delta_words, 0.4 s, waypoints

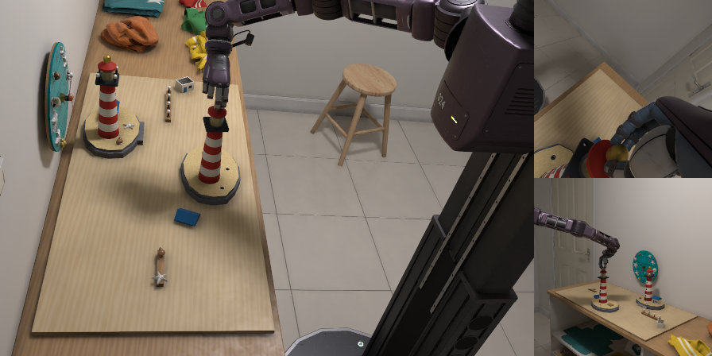R 10 751 1152, 0 100 0, 11 0 -99, 14, tips 13 27 104, 20 52 105, 5 54 106, -8 34 54, -18 33 49. Base. Camera 1032, 11 64 76, 99 -17 0

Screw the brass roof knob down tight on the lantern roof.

R right 0 cw 36 close 14t501509497i499495499m500493497r500500497l501500498 B500500500
